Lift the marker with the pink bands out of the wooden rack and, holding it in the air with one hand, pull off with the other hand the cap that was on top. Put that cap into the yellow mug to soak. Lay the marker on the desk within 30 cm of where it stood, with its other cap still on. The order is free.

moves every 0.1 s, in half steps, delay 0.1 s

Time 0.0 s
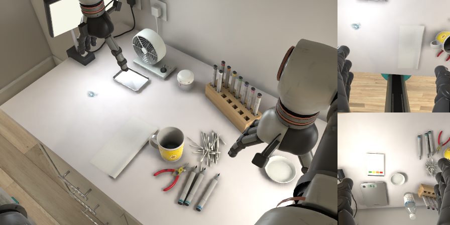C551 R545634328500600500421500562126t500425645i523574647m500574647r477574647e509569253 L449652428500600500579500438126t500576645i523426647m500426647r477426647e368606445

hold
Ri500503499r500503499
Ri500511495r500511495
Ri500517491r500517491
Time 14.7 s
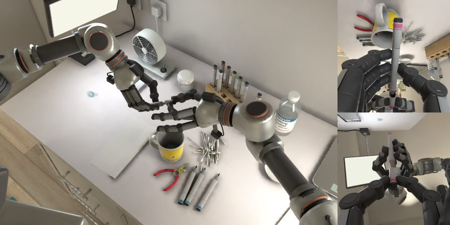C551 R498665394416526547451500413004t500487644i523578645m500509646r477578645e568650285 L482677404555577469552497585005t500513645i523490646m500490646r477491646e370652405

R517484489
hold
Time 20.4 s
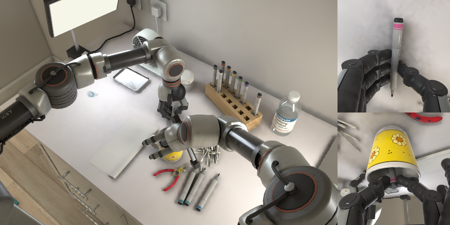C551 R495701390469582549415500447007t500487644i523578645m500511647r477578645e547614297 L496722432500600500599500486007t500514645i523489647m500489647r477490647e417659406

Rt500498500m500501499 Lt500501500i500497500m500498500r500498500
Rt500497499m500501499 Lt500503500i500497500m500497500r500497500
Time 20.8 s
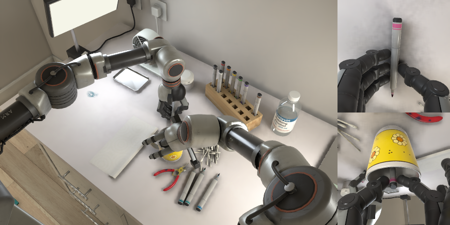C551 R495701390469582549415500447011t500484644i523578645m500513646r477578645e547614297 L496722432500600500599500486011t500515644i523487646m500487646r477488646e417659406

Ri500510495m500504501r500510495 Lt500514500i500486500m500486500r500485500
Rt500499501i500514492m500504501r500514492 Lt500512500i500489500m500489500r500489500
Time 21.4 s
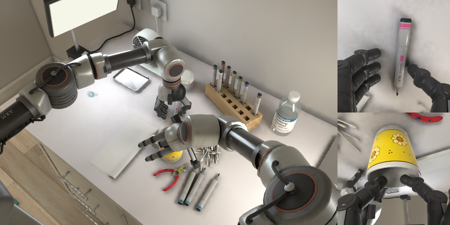C551 R495701390469582549415500447019t500481645i523595635m500518646r477595635e547614297 L496722432500600500599500486040t500530644i523473646m500473646r477472646e417659406

Rt500499500i500506496r500506496 Lt500473490i500515497m500515497r500515497
Ri500504497r500504497 Lt500480492
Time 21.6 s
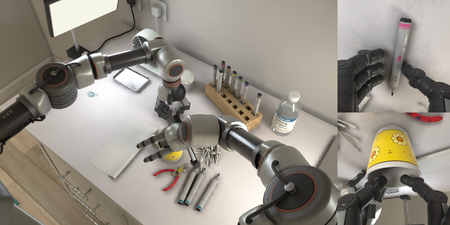C551 R495701390469582548415500447020t500480645i523600632m500518646r477600632e547614297 L495723432500600500599500486020t500517641i523480645m500480645r477479645e417659406

R500486500 L500484500t500512505i500495502m500495502r500495502
R500464500 L500456500t500519508i500491503m500491503r500492503
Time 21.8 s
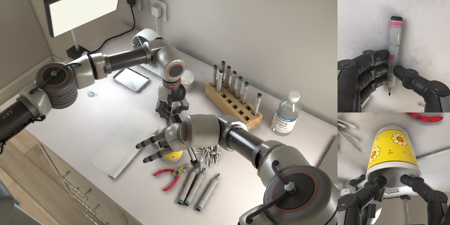C551 R495701390469582548415500447020t500480645i523603629m500518646r477603629e547614297 L496723432500600500599500486005t500508638i523485644m500485644r477484644e417659406

R501442497 L497432499
R504430494 L491418500t500509503i500496501m500497501r500497501
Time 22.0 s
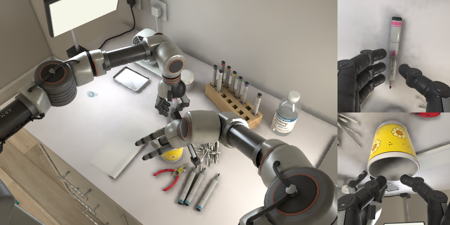C551 R495696390469582548415500447020t500480645i523603629m500518646r477603629e547612295 L496717432500600500599500486024t500520644i523479646m500478646r477478646e417657406

R507428487 L484418504
R511434481 L479422506t500500499
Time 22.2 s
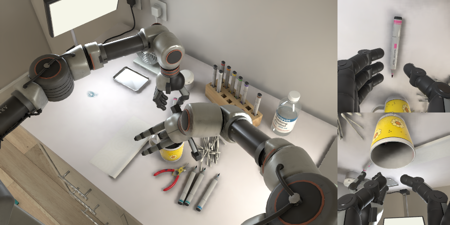C551 R496688389469582549415500447021t500480645i523603629m500518646r477603629e546609292 L494707433500600500599500486031t500525645i523476647m500477647r477477647e416652406

R511446478e506490459 L477432507i500501500
R512460480e507496465 L479446506
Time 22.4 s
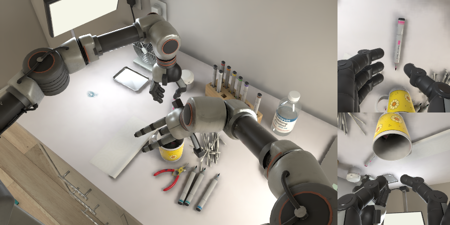C551 R497681387469582549415500447021t500480645i523603629m500518646r477603629e546607287 L492699433500600500599500486030t500525645i523476647m500477647r477477647e414647407

R509476487e503496476 L485466506
R504490494e502498490 L492486502
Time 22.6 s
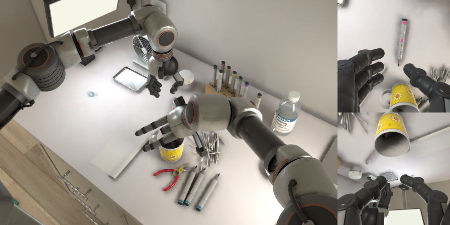C551 R498677384469582549415500447021t500480645i523603629m500518646r477603629e547606283 L490693434500600500599500486030t500525645i523477647m500477647r477477647e411644408

Re501500497 L498498501
hold
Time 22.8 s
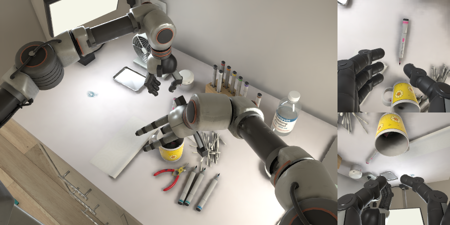C551 R498676384469582549415500447021t500480645i523603629m500518646r477603629e547606282 L489692434500600500599500486030t500525644i523477647m500477647r477477647e410642408

R500500500
hold
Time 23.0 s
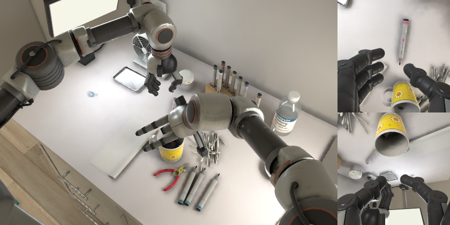C551 R498676384469582549415500447021t500480645i523603629m500518646r477603629e547606282 L489693434500600500599500486030t500525644i523477647m500477647r477477647e411643408

hold
hold
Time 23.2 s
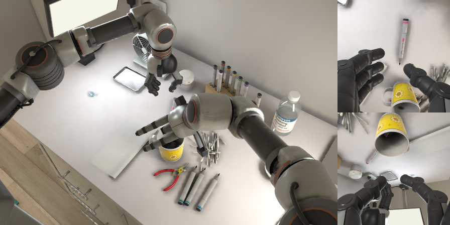C551 R498676384469582549415500447021t500480645i523603629m500518646r477603629e547606281 L489693434500600500599500486030t500525644i523477647m500477647r477477647e411643408

hold
hold
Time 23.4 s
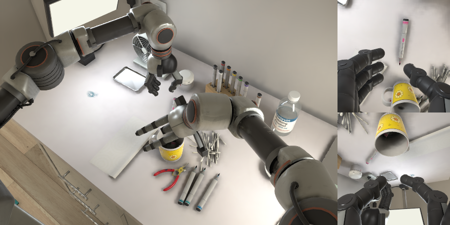C551 R498676384469582549415500447021t500480645i523603629m500518646r477603629e547606282 L489693434500600500599500486030t500525644i523477647m500477647r477477647e411643408

hold
hold
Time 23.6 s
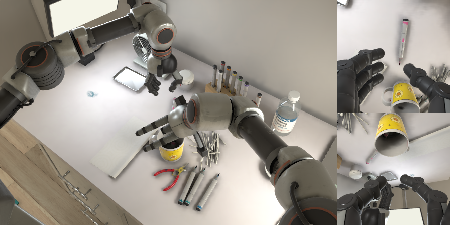C551 R498676384469582549415500447021t500480645i523603629m500518646r477603629e547606282 L489693434500600500599500486030t500525644i523477647m500477647r477477647e411643408

done
